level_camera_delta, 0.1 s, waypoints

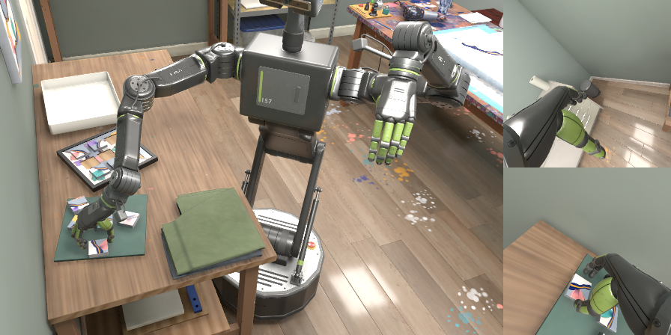R -383 1021 850, 1 100 -1, -97 1 -25, 54, tips 15 12 125, 24 81 125, 7 81 125, -10 40 66, -21 39 60. L 306 577 785, 0 100 0, 30 0 95, 96, tips 15 12 123, 21 -106 124, 4 -106 125, -13 -107 122, -28 -104 102. Base. Camera 1871, 4 65 76, 100 -6 0

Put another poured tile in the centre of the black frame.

R500505500500500500504t500498500i500502500m500502500r500500499l501499499 L499500500500500500500 B500500500
